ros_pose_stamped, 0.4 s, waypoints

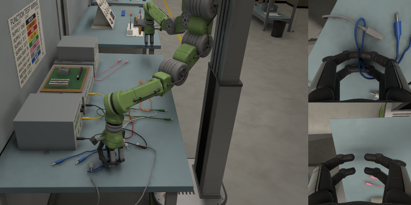R 250 -544 94, 0 0 -100, -1 100 0, 20, tips 18 -18 131, 18 18 130, -18 18 130, -18 -18 130. L 436 543 7, 11 9 -99, 58 -82 -1, 0, tips 19 7 131, 18 -6 132, -18 -4 129, -18 5 129. Base. Camera 354 1445 781, -7 -87 -49, -100 5 5
right_pose: {position: {x: 0.2501, y: -0.5438, z: 0.0944}, orientation: {x: 0.004, y: -1.000, z: 0.000, w: 0.002}}
right_gripper: {position: 0.0199}
right_thumb: {thumb_x: 0.0184, thumb_y: -0.0180, thumb_z: 0.1307}
right_index: {index_x: 0.0184, index_y: 0.0179, index_z: 0.1302}
right_middle: {middle_x: -0.0184, middle_y: 0.0179, middle_z: 0.1302}
right_ring: {ring_x: -0.0184, ring_y: -0.0179, ring_z: 0.1303}
left_pose: {position: {x: 0.4360, y: 0.5434, z: 0.0068}, orientation: {x: -0.951, y: -0.301, z: -0.068, w: 0.025}}
left_gripper: {position: 0.0000}
left_thumb: {thumb_x: 0.0185, thumb_y: 0.0068, thumb_z: 0.1313}
left_index: {index_x: 0.0184, index_y: -0.0059, index_z: 0.1318}
left_middle: {middle_x: -0.0184, middle_y: -0.0041, middle_z: 0.1295}
left_ring: {ring_x: -0.0184, ring_y: 0.0054, ring_z: 0.1291}
base: {forward: 0.0000, left: 0.0000, turn_left: 0.000}

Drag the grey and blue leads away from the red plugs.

right_pose: {position: {x: 0.2500, y: -0.5439, z: 0.0944}, orientation: {x: 0.004, y: -1.000, z: 0.000, w: 0.001}}
right_gripper: {position: 0.0205}
right_thumb: {thumb_x: 0.0184, thumb_y: -0.0179, thumb_z: 0.1307}
right_index: {index_x: 0.0184, index_y: 0.0181, index_z: 0.1298}
right_middle: {middle_x: -0.0184, middle_y: 0.0181, middle_z: 0.1298}
right_ring: {ring_x: -0.0184, ring_y: -0.0182, ring_z: 0.1298}
left_pose: {position: {x: 0.4359, y: 0.5433, z: 0.0069}, orientation: {x: -0.951, y: -0.301, z: -0.067, w: 0.025}}
left_gripper: {position: 0.0228}
left_thumb: {thumb_x: 0.0185, thumb_y: 0.0186, thumb_z: 0.1305}
left_index: {index_x: 0.0184, index_y: -0.0191, index_z: 0.1302}
left_middle: {middle_x: -0.0184, middle_y: -0.0168, middle_z: 0.1308}
left_ring: {ring_x: -0.0184, ring_y: 0.0194, ring_z: 0.1309}
